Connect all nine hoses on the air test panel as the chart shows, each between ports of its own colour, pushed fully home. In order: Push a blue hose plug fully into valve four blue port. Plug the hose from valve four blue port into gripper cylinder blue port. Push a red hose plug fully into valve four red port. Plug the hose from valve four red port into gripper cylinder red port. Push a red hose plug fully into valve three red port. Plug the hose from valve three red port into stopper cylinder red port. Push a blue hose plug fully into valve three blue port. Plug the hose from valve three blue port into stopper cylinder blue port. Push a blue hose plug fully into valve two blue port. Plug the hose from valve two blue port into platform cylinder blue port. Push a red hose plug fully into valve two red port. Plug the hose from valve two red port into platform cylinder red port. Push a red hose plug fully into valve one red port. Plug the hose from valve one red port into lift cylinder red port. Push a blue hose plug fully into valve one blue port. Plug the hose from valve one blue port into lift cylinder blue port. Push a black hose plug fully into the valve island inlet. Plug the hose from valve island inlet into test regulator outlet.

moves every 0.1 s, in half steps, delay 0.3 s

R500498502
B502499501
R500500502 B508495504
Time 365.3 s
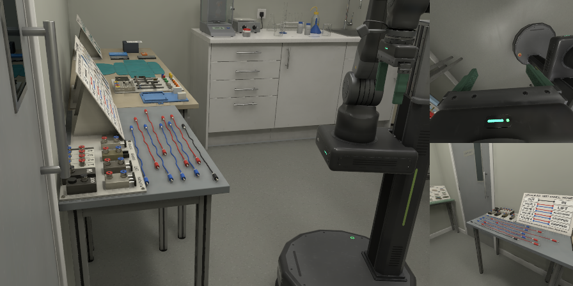C522 R606568502500600500502500600110e628485588

B517490508
B526485512
B534481516
B540477519
B546473522
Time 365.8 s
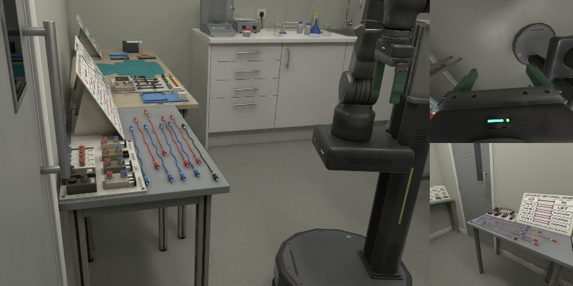C522 R602568505500600500499500600110e622485592

B552470524
B556468526
B559467528
B561466529
B561465528
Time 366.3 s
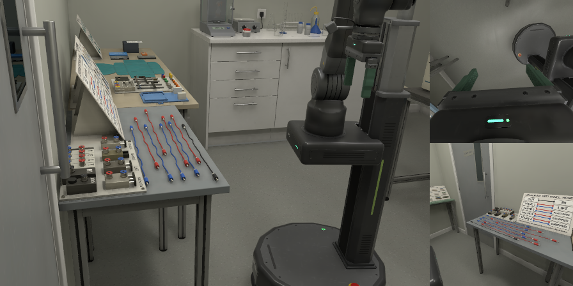C522 R586568516500600500491500600110e599485604

B560466528
B558467527
B555469526
B550471524
B544474521
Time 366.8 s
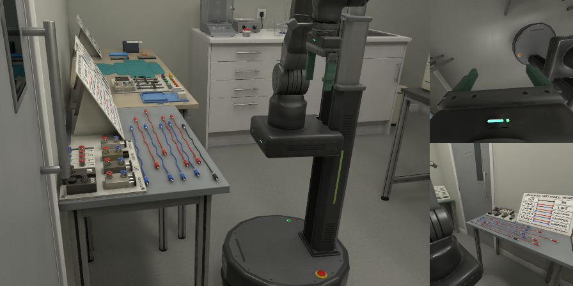C522 R564568528500600500481500598110e568485617

B538478518
B531483514
B523487511
B514492507
hold
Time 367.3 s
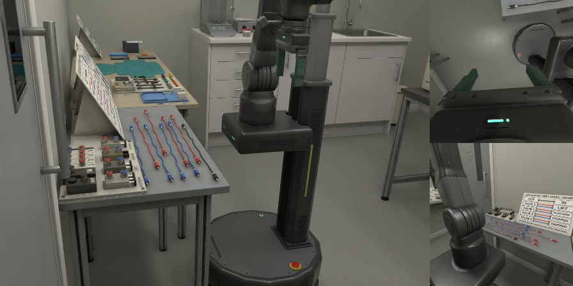C522 R547568535500600500474500596110e545485624

hold
hold
hold
hold
R478502518
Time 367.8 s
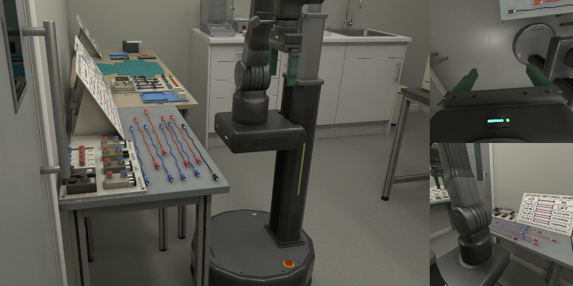C522 R545568536500600500472500596110e541485625

R454506536500500502500
R433510554499500504500
R421512562497500506500
R414512567497500506500
R413512569499500506500
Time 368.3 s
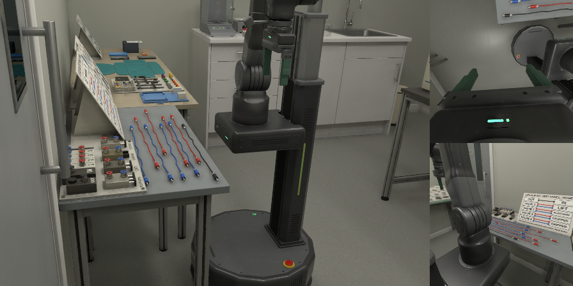C522 R539569541499600500472500596110e540484628

R413514569499500506500
R413514569498500508500
R411512568498500508500
R413514569499500506500
R412514567499500506500
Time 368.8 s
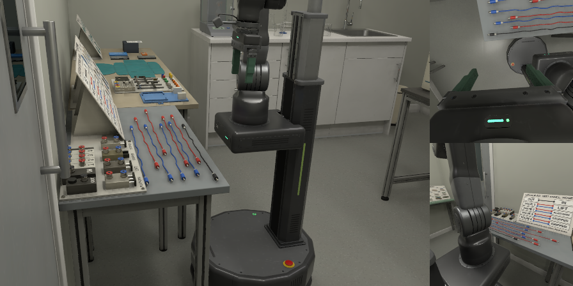C522 R514573560494600497472501596110e536482646

R412514567501500506500
R413514569500500508500
R413512569498500508500
R413512569499500506500
R412514567499500506500
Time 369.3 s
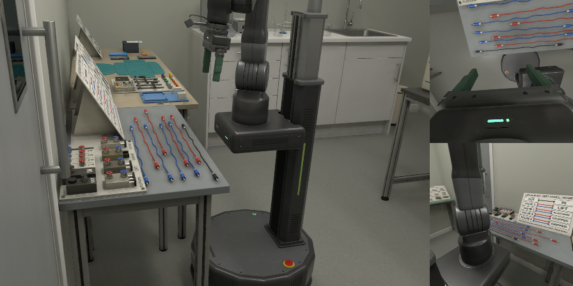C522 R492577578489599496472500596110e538483655

R412514565498500508500
R412514567500500508500
R414514567500500508500
R417512563
R431510554499500506500
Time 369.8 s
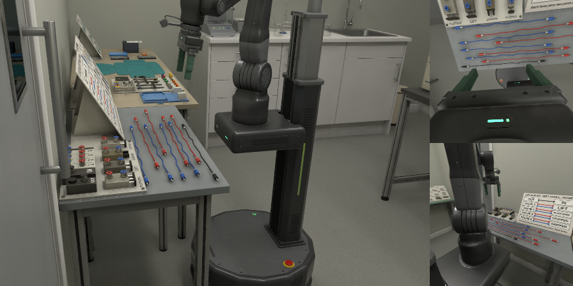C522 R469581596484599495472501596110e541483654

R448508539
R472504521
R487500506
hold
hold
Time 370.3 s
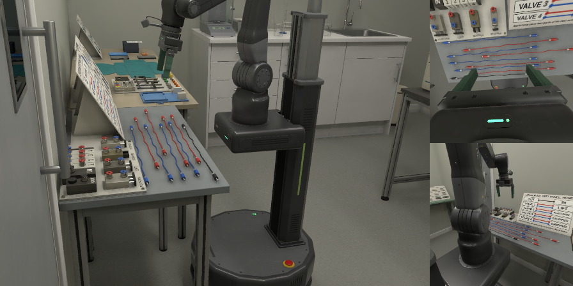C522 R453584608481598494472501596110e537482649

hold
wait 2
R502504502
R502518502e502518500
R500534500e502536500
R500546500e500546500
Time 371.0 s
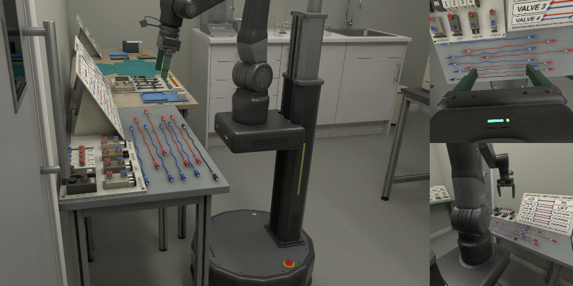C522 R453584609480598494472500596110e537482649

R500552500e496544497
R500550500e496542497
R500542500e500542500
R500530500e505542505
Re507526505
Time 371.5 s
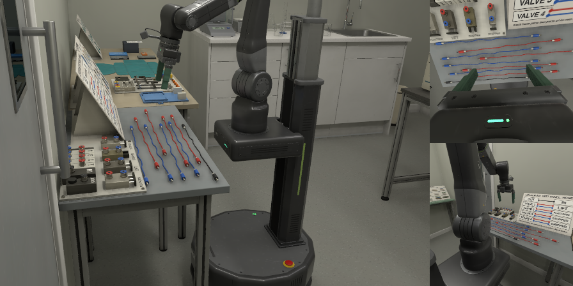C522 R453596609481598494472500596110e536493648

hold
hold
R500502502
hold
R500502502500498500460
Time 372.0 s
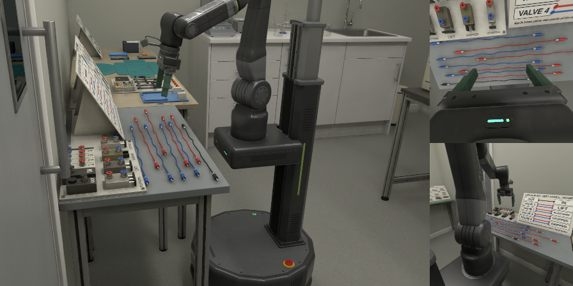C522 R453599608480598494472500596110e537499649

R493510505503488493460
R484520511507476483460
R475530515511462474460
R470534521516452470460
R467536522520448469460
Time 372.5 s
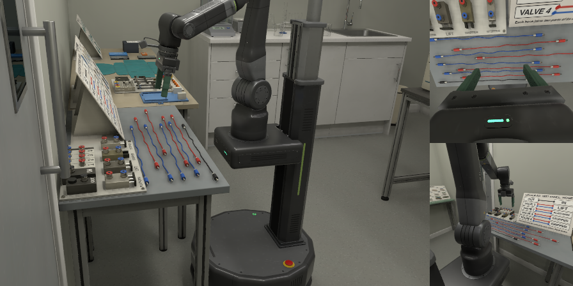C522 R451602610487599495463500593076e533499646

R467538522524448472460
R467538522527448475481
R469536525529448477500
R469536525530450479500
R467536524532450482500
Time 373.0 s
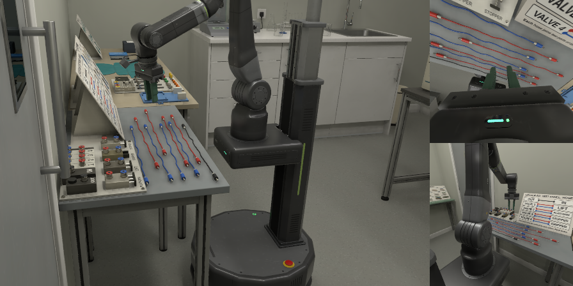C522 R443611615512598514425500567023e509503632

R465536524535448486500
R467536524537448489500
R466536526536448493500
R464536526537448497500
R465534524536448501500
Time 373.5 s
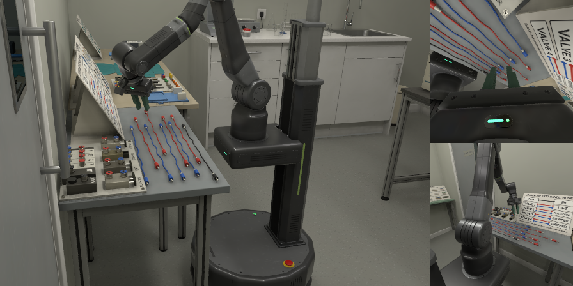C522 R434621622513586549403500525023e492512619

R467532522534450503500
R474526517527458505500
R481520513519470506500
R490510508511482504500
R497504506506492503500
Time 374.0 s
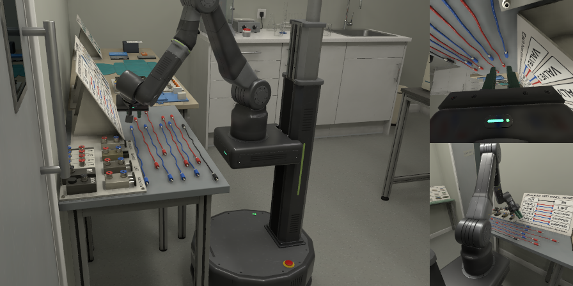C522 R424630628485566573402500480023e484520609

R500500502
hold
hold
hold
hold
hold
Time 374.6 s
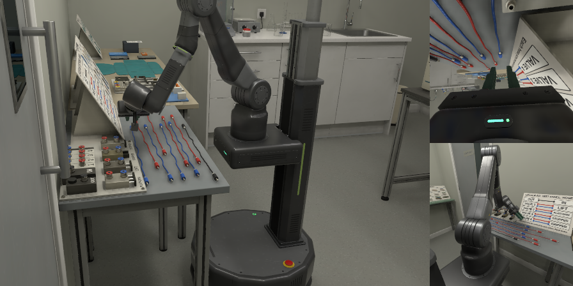C522 R423632629478562576404500472023e483522607

R504498503
hold
R504498503
R502498502
hold
R501500504
R498512520
R493526537500502500500
R488538551
